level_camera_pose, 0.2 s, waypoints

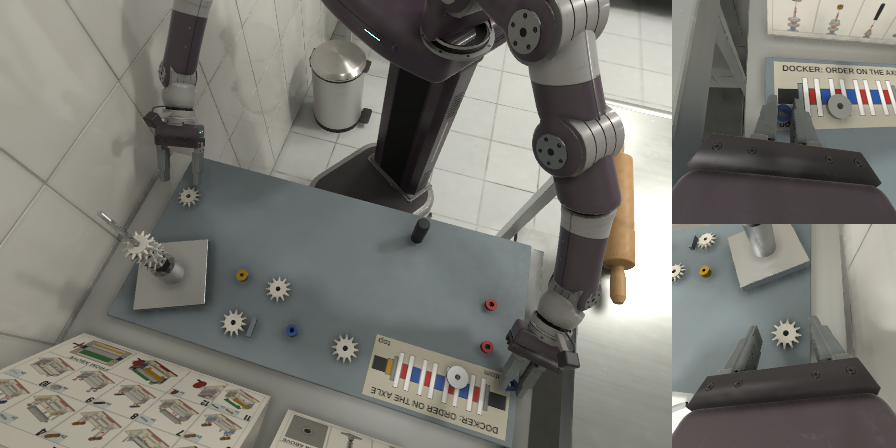R -354 772 480, -8 67 -74, -99 0 11, 67. L 343 805 37, -33 66 -67, -89 0 45, 22. Base. Camera 849, 1 91 42, 100 -1 0
R412693370492567426401500511067 L586701259467566433411500545022 B500500500

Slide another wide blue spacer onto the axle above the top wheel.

L582693261465567434412500547019
